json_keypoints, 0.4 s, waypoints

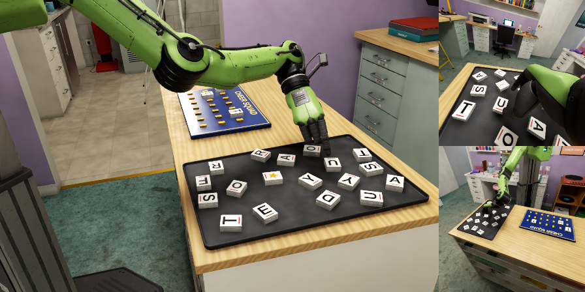R 344 -642 946, 9 -36 -93, -89 -44 8, 30, tips 15 16 124, 15 78 126, 6 43 74, -10 40 66. Base. Camera -370 -844 1344, 72 50 -48, 54 -84 -7
{"arm": {"points": [332.8, -597.9, 1056.7, 366.2, -630.8, 943.5, 321.7, -652.7, 947.7], "thumb": [14.7, 16.0, 124.2], "index": [15.1, 78.1, 125.6], "middle": [5.7, 43.3, 74.4], "ring": [-10.3, 40.2, 65.9]}, "base": [0.0, 0.0, 0.000]}

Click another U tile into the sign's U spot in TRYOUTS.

{"arm": {"points": [338.8, -619.4, 1027.9, 376.5, -647.5, 914.8, 332.9, -669.6, 916.3], "thumb": [14.9, 16.2, 124.2], "middle": [5.7, 43.4, 74.6], "ring": [-10.3, 40.2, 66.0]}, "base": [0.0, 0.0, -0.001]}
